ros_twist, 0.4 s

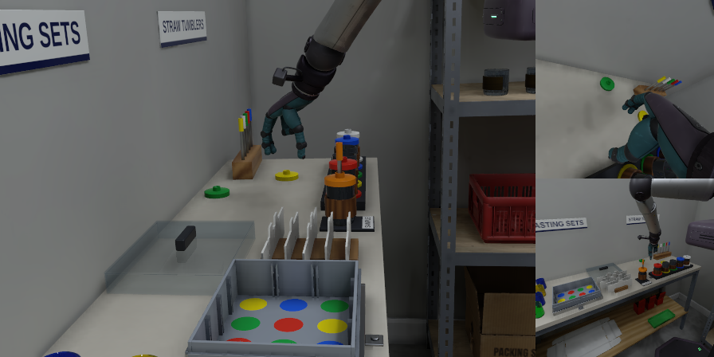R 553 -33 111, -2 -2 -100, 80 -60 -1, 77, tips 15 1 124, 24 92 126, 7 92 125, -10 40 64, -21 39 58. Base. Camera 374 1251 385, 16 -95 -25, -99 -16 -5

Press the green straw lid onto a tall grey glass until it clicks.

twist: {linear: {x: 0.162, y: -0.042, z: -0.038}, angular: {x: 0.01, y: -0.01, z: -0.23}}
gripper: {position: 0.076}
thumb: {thumb_x: 0.000, thumb_y: 0.000, thumb_z: 0.000}
index: {index_x: 0.000, index_y: 0.000, index_z: 0.000}
middle: {middle_x: 0.000, middle_y: 0.000, middle_z: 0.000}
ring: {ring_x: 0.000, ring_y: 0.000, ring_z: 0.003}
little: {little_x: 0.000, little_y: 0.000, little_z: 0.000}
cmd_vel: {linear: {x: 0.000, y: 0.000}, angular: {z: 0.000}}
